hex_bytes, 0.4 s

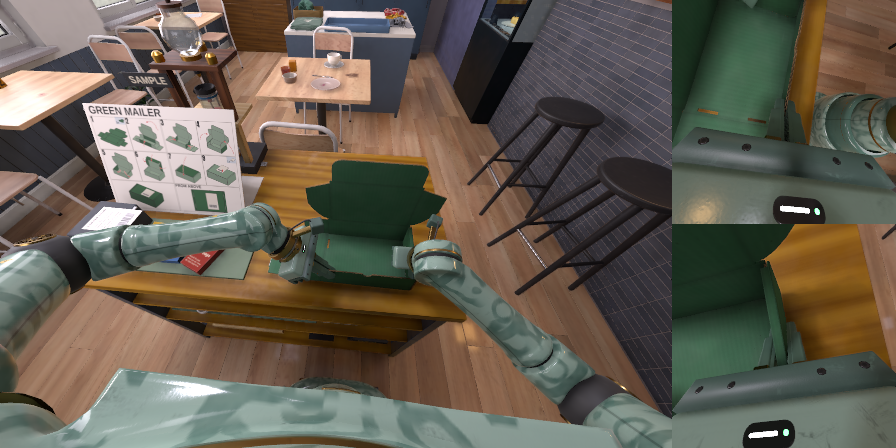R 192 527 298, 6 83 55, 99 -1 -10, 10. L -16 490 231, 64 77 -7, -11 -1 -99, 3. Base. Head 6 53. Camera 1347, 0 79 61, 100 0 0

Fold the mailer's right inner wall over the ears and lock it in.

8727F97647A78087C8FBD80080C76F80C80777AC84800800800800800
